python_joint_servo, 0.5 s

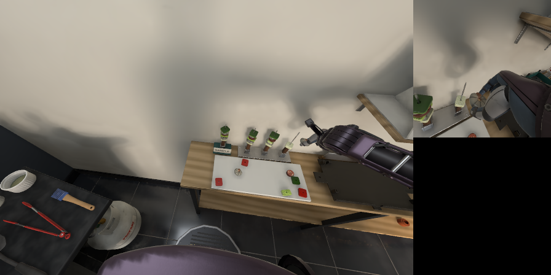R joints 80 75 -95 116 38 -67 112, 504 -337 204, 27 20 -94, 64 -77 2, 18, tips 13 17 104, 13 58 105, 6 38 53, -9 34 48, -18 35 43. Torso joints 775. Base. Head 8 52. Camera 125 7 649, 61 9 -79, 14 -99 0
arm.servo_j([1.399, 1.303, -1.662, 2.018, 0.660, -1.164, 1.963])
arm.gripper.move(0.018)
arm.move_thumb(0.013, 0.017, 0.104)
arm.move_index(0.013, 0.058, 0.105)
arm.move_middle(0.006, 0.038, 0.053)
arm.move_ring(-0.009, 0.034, 0.048)
arm.move_little(-0.018, 0.035, 0.043)
torso.move(0.775)
base.move(0.000, 0.000, 0.000)
head.move(0.140, 0.906)

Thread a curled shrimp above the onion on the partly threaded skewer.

arm.servo_j([1.445, 1.247, -1.636, 1.913, 0.735, -1.163, 1.881])
arm.gripper.move(0.003)
arm.move_thumb(0.013, 0.027, 0.103)
arm.move_index(0.014, 0.048, 0.103)
arm.move_ring(-0.009, 0.035, 0.047)
arm.move_little(-0.018, 0.034, 0.044)
torso.move(0.776)
